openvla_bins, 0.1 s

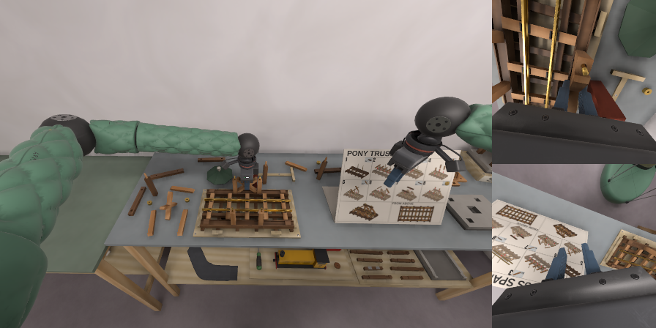R 437 48 575, 1 73 68, -85 36 -38, 30. L 4 87 818, 0 73 69, 2 -69 73, 17. Base. Head 1 43. Camera 1593, 0 -73 -69

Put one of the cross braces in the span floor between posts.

128 128 128 128 128 128 69 128 129 128 128 128 128 1 128 128 128 128 128
